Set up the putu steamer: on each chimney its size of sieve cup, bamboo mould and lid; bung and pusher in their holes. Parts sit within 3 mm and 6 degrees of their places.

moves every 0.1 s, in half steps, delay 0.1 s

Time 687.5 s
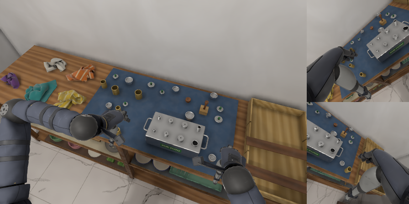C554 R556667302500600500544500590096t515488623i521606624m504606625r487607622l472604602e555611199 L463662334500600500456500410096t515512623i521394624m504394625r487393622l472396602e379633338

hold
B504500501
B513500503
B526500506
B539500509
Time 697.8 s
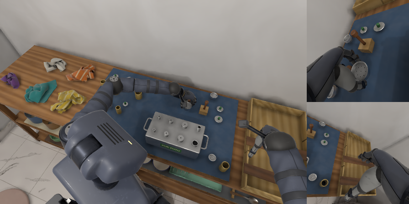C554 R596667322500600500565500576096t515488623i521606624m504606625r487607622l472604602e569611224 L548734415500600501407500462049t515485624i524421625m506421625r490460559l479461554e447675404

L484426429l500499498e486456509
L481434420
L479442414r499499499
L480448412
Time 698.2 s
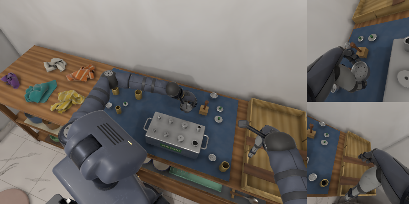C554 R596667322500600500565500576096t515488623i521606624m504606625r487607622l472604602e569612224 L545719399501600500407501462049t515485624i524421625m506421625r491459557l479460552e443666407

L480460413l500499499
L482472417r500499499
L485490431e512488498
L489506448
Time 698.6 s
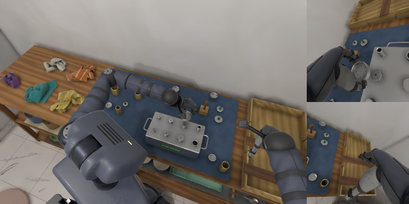C554 R596667322500600500565500576096t515488623i521606624m504606625r487607622l472604602e569611224 L540711381501600500407501462049t515485624i524421625m506421625r490458556l478459551e443663407

L493514471
L496516491
L499510498
hold
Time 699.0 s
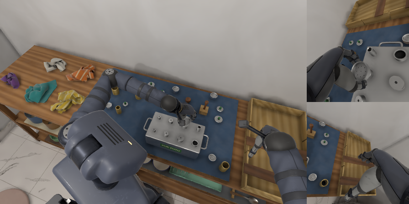C554 R596667322500600500565500576096t515488623i521606624m504606625r487607622l472604602e569611224 L539714376500600500407500462049t515485624i524421625m506421625r490458556l478459551e445663406

hold
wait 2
L500502500
L500506500
L500510500
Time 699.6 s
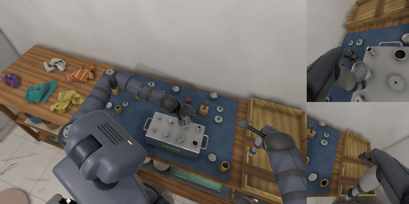C554 R596667322500600500565500576096t515488623i521606624m504606625r487607622l472604602e569611224 L539714376500600500407500462049t515485624i524421625m506421625r490458556l478459551e445663406

L500510500
L499510498
L499512498
L500512500
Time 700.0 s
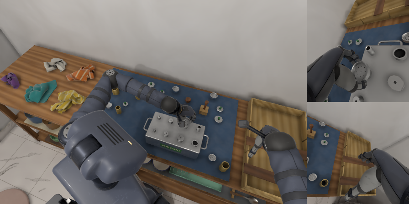C554 R596667322500600500565500576096t515488623i521606624m504606625r487607622l472604602e569611224 L539716375500600500407500462049t515485624i524421625m506421625r490458556l478459551e445665406

L500512500
L500510500
L500510500
L500510500
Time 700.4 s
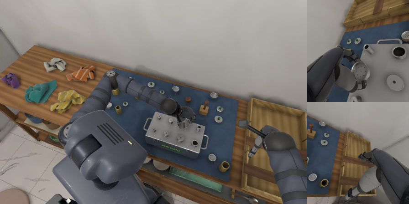C554 R596667322500600500565500576096t515488623i521606624m504606625r487607622l472604602e569611224 L539719375500600500407500462049t515485624i524421625m506421625r490458556l478459551e445666406

hold
hold
Lt500486498i500507499r500499500l500499500
Lt500493500i500504500m500503500
Lt500501500i499500500m500499500r500501500l500501500
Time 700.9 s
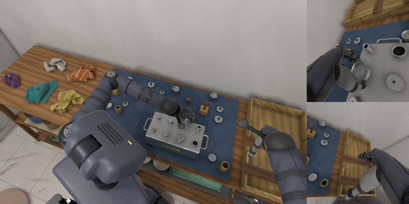C554 R596667322500600500565500576096t515488623i521606624m504606625r487607622l472604602e569611224 L539720375500600500407500462049t515485624i524421625m506421625r490458556l478459551e445667406

L500498500t500502500i499498500m500498500r500501500l500501500
L498494501t500503500i500497500m500497500
L500482500t500503500i500496500m500496500
L501470497t501500500i500499500m500499500
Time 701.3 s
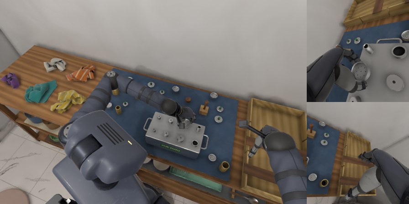C554 R596667322500600500565500576096t515488623i521606624m504606625r487607622l472604602e569611224 L539719375500600500407500462054t515488624i523419625m506419625r490458556l478459551e445667406

L513458484500502500500t500499500i500501500m500501500r500502503l501502502
L529454468500504500500r500501506l501501505e537468490
L551466447500508500500r500501505
L566480431500510500500l501500503
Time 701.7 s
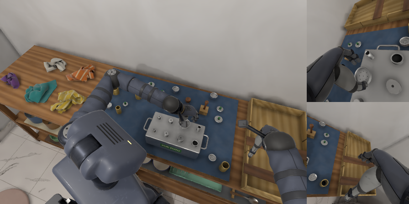C554 R596667322500600500565500576096t515488623i521606624m504606625r487607622l472604602e569612224 L542711372500600500407500464055t515488624i524418625m506418625r490460559l478461553e449662405

L573496421500514500500r500500502l500500502
L573508421500516500500r500500502
L569522423500516500500r500500502l500500502e576506452
L566536426501516497500r500500502
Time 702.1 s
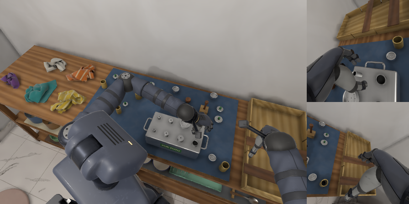C554 R596667322500600500565500576096t515488623i521606624m504606625r487607622l472604602e569612224 L558710356499600499404499473054t515488624i524419625m506419625r490460563l478461557e467662396

L561552434501516497500r500500502l500500502
L554568444500516500500r500500502
L540578457500514500500e530560461
L526582471499510498500l501500501e516572468
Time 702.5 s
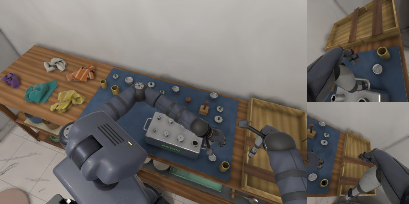C554 R596667322500600500565500576096t515488623i521606624m504606625r487607622l472604602e569612224 L571721341499600500401499485054t515488624i524419625m506419625r490460565l478461559e481667385

L513572484501508497500e503560480
L504558494501506497500e497550486
L502538499e493540492
L500524500e493532494
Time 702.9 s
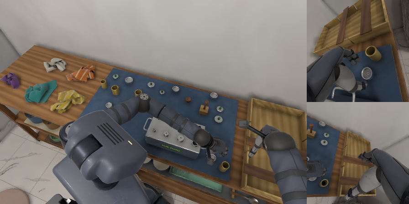C554 R596667322500600500565500576096t515488623i521606624m504606625r487607622l472604602e569611224 L575736337499600500400500492054t515488624i524419625m506419625r490460566l479461560e484680379

hold
L498504501
hold
hold
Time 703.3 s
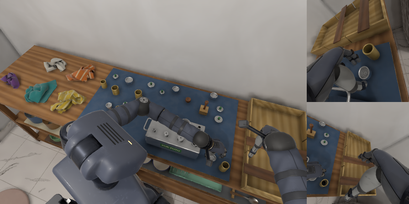C554 R596667322500600500565500576096t515488623i521606624m504606625r487607622l472604602e569611224 L575739337500600500400500492054t515488624i524419625m506419625r490460566l479461560e483684379

L500506500
L501516502
L501524502t500495500i500502500m500503500l500500499
L499526503t500497500i500503500m500504500l500501500
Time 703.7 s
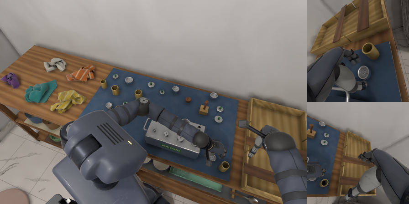C554 R596667322500600500565500576096t515488623i521606624m504606625r487607622l472604602e569611224 L575741337500600500400500492054t515488624i524419625m506419625r490460566l479461560e483685378

L498522501t500495500i500505500m500505500
L500514500t500496500i500505500m500505500
L500508500t500496500i500505500m500505500
Lt500496500i500505500m500505500l500499500
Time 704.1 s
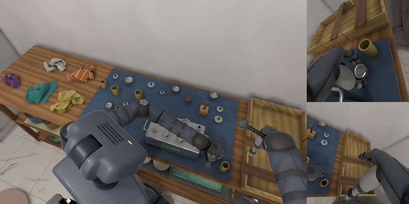C554 R596667322500600500565500576096t515488623i521606624m504606625r487607622l472604602e569611224 L575746337500600500400500492044t515483625i524423625m506424625r490460566l479462560e482688378

L500502500t500496500i500505500m500505500
L500502500t500496500i500505500m500505500
Lt499500500i500505500m500505500
Lt500496499i500502499m500502499
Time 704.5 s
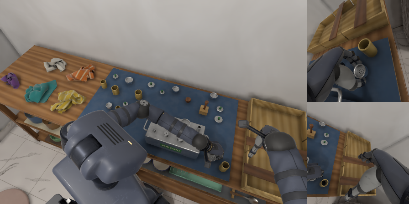C554 R596667322500600500565500576096t515488623i521606624m504606625r487607622l472604602e569611224 L575746337500600500400500492035t515479625i524429626m506429626r490460566l479461560e482688377

Lt501490498i499503499m500503498r500500498l500500498
Lt502483497i499505499m500505498r500500497
L498498501i499506499m500506498l501500497
L500484500i499508499m500507498r500500497
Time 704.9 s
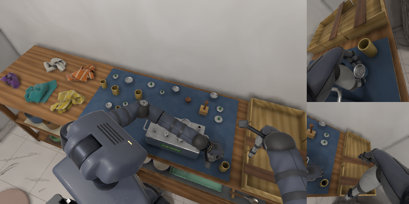C554 R596667322500600500565500576096t515488623i521606624m504606625r487607622l472604602e569611224 L575746337500600500400500492033t515478624i523429625m506430625r490460564l479461558e482688377

L501466502i499509498r500500497l501499498
L500444500l500500498
L498426501t501486497r500500497l500500498
L494408502e503448518
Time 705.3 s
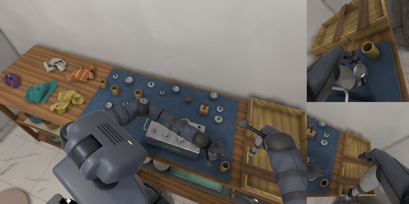C554 R596667322500600500565500576096t515488623i521606624m504606625r487607622l472604602e569611224 L575740337500600500400500492033t515478624i524429625m506430625r490460561l479460556e482685379

L486400509r500499497l500499498e496440525
L463412527
L438432547
L422450559r499499498l500499498
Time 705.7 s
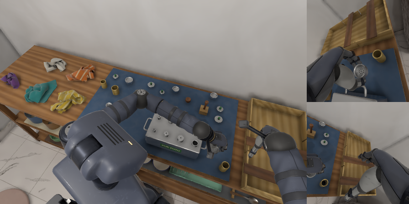C554 R597667322500600500565500576096t515488623i521606624m504606625r487607622l472604602e569611224 L571720340500600500400500492033t515478624i524430625m506431625r491459558l479459553e480674385

L415462564
L413474565e411486559
L411480565499502503500r500498499e406486552
L411486565e400490546
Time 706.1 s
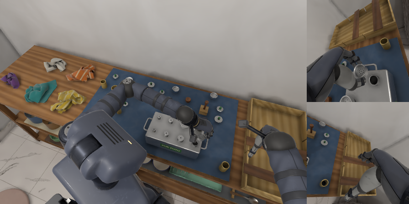C554 R596667322500600500565500576096t515488623i521606624m504606625r487607622l472604602e569612224 L553710353501600500400501492033t515478624i524430625m506431625r490458556l478458551e463671398

L409488566
L409492566
L409496566
L410500568
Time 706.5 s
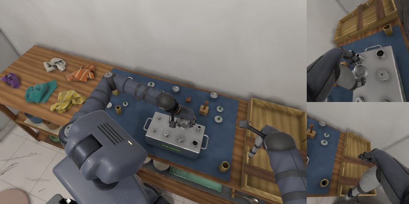C554 R596667322500600500565500576096t515488623i521606624m504606625r487607622l472604602e569612224 L534708368500600500400500493033t515478624i524430625m506431625r490457556l478458551e440669407

L411504565e382496506
L418510561e394492497
L427514555
L440518544
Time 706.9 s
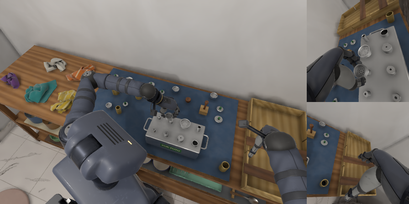C554 R596667322500600500565500576096t515488623i521606624m504606625r487607622l472604602e569612224 L515708382500600500400500493033t515478624i524430625m506431625r490457556l478458551e415669408

L456520531
L477520517
L492518507
hold
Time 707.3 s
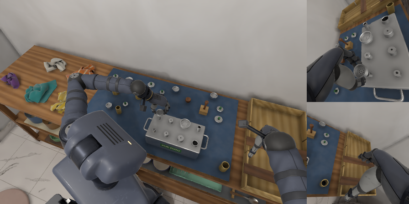C554 R596667322500600500565500576096t515488623i521606624m504606625r487607622l472604602e569612224 L505712389500600500400500493033t515478624i524430625m506431625r490457556l478458551e403670406

L500504500
hold
hold
hold
L499502498
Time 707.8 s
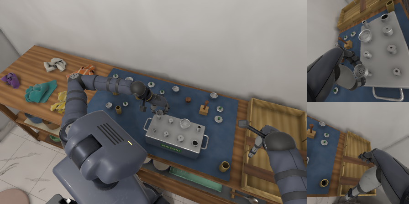C554 R596667322500600500565500576096t515488623i521606624m504606625r487607622l472604602e569612224 L504714389500600500400500493033t515478624i524430625m506431625r490457556l478458551e402670406

L497506497
L497510497
L500512500
L500512500
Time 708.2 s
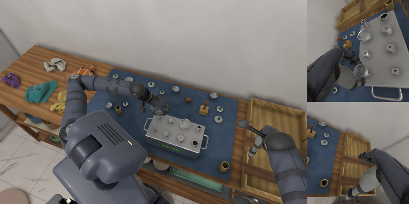C554 R596667322500600500565500576096t515488623i521606624m504606625r487607622l472604602e569612224 L504715389500600500400500493033t515478624i524430625m506431625r490457556l478458551e402671405

L500512500
L500510500
L500510500
L500510500
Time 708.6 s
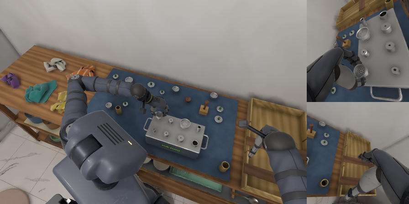C554 R596667322500600500565500576096t515488623i521606624m504606625r487607622l472604602e569612224 L504718389500600500400500493033t515478624i524430625m506431625r490457556l478458551e402672405

L500512500
hold
L499504498
hold
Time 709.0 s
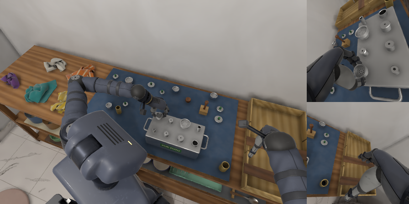C554 R596667322500600500565500576096t515488623i521606624m504606625r487607622l472604602e569612224 L504720389500600500400500493033t515478624i524430625m506431625r490457556l478458551e402673405

hold
L498500501t501486497i499507499
Lt500493499i500503499m500503499
L500498500t500501500i500500499m500499500
Lt500502500i500499500m500498500
L500494500t500503500i500497500m500497500
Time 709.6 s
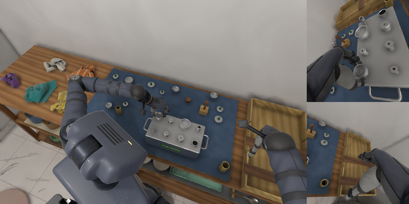C554 R596667322500600500565500576096t515488623i521606624m504606625r487607622l472604602e569612224 L504720389500600500400500493034t515479625i524429625m506430625r490457556l478458551e402673405

L500482500t500503500i500496501m500496500
L497470503t500501500i500498500m500498500
L487466522500496500500t500509500i500491500m500491500r500502504l500501501
L474470546500492500500t500510500i500490500m500489500r500501503l501502505
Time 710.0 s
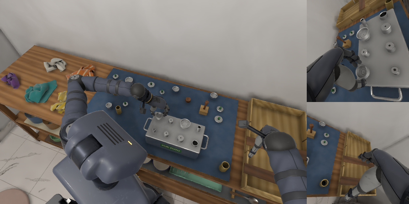C554 R596667322500600500565500576096t515488623i521606624m504606625r487607622l472604602e569612224 L504716389500600500400500493041t515482625i524425626m506426625r490457556l478458551e402671405

L460486570500486500500i500491500m500490500r500502507l500501504
L449504587500482500500r500500504l500501503e444486481
L443516594500478500500r500501503l500500502e445488478
L443520594500474500500r500500502e451494478
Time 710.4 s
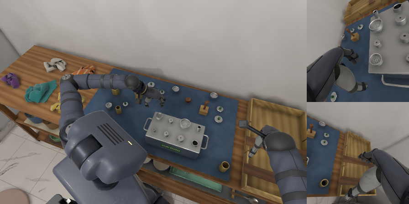C554 R596667322500600500565500576096t515488623i521606624m504606625r487607622l472604602e569612224 L496713403500600500401500483061t515491625i524415626m506415625r490459562l478460555e392668402

L445526593500472500500r500500502l500500502e461496481
L447530592500472500500r500500502
L447532592502472499500r500500502l500500502
L448534590502474499500
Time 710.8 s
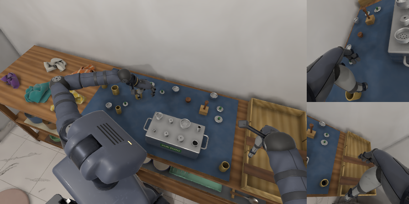C554 R596667322500600500565500576096t515488623i521606624m504606625r487607622l472604602e569612224 L484719424500600499407500463062t515492625i524415626m506415625r490459564l478460558e383667398

L452536584500478500500r500501501l501500501
L457538574500482500500
L468538557503486501500
L476536539503490501500l500501501
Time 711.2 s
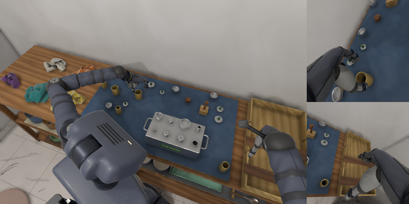C554 R596667322500600500565500576096t515488623i521606624m504606625r487607622l472604602e569612224 L473726442500600499414500448062t515492625i524415626m506415625r490460566l479460559e381668396

L488528519
L496520506500498500500
hold
L500502500
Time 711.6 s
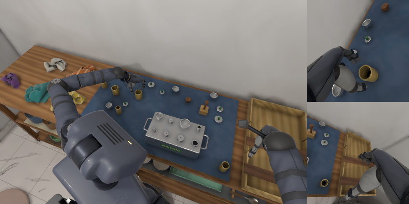C554 R596667322500600500565500576096t515488623i521606624m504606625r487607622l472604602e569612224 L470733448500600500417500444062t515492625i524415626m506415625r490460566l478461560e381670397

hold
hold
L502510499
L501520497t500497500i500502500m500502500
L501528497t500496500l501500499
